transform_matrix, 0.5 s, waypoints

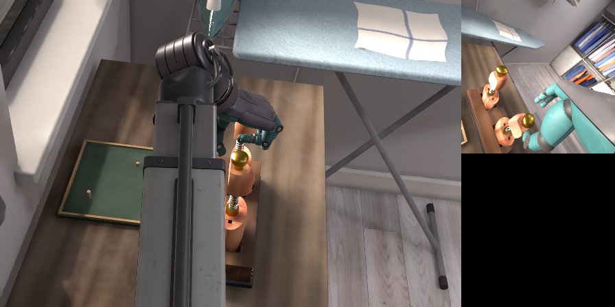R 650 21 299, 0 0 -100, 53 -85 0, 59, tips 15 10 122, 23 85 123, 6 85 123, -8 31 78, -18 32 70. Base. Camera -167 -30 1053, 72 6 -69, 17 -98 9
matrix: 0.849 0.529 0.000 0.650 0.529 -0.849 -0.002 0.021 -0.001 0.002 -1.000 0.299; gripper: 0.059; thumb: 0.015 0.010 0.122; index: 0.023 0.085 0.123; middle: 0.006 0.085 0.123; ring: -0.008 0.031 0.078; little: -0.018 0.032 0.070
base: 0.000 0.000 0.000

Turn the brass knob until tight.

matrix: 0.849 0.529 -0.001 0.621 0.529 -0.849 -0.003 0.002 -0.002 0.002 -1.000 0.331; gripper: 0.060; thumb: 0.015 0.011 0.122; index: 0.023 0.084 0.123; middle: 0.006 0.084 0.123; ring: -0.008 0.031 0.077; little: -0.018 0.033 0.070
